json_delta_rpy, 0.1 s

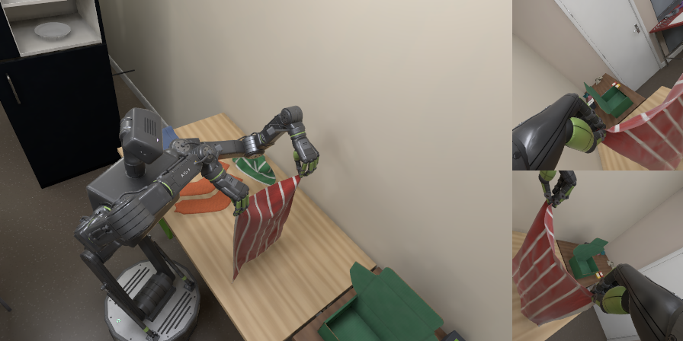R 385 75 1288, 23 -11 -97, 95 22 21, 0, tips 16 49 123, 23 55 127, 4 49 124, -13 47 121, -28 49 110. L 508 343 1290, 24 -11 -97, -80 54 -26, 0, tips 16 -36 123, 21 -47 124, 4 -45 124, -12 -47 122, -27 -49 110. Base. Camera 654 -586 2217, -23 66 -72, 88 46 14

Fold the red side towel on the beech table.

{}
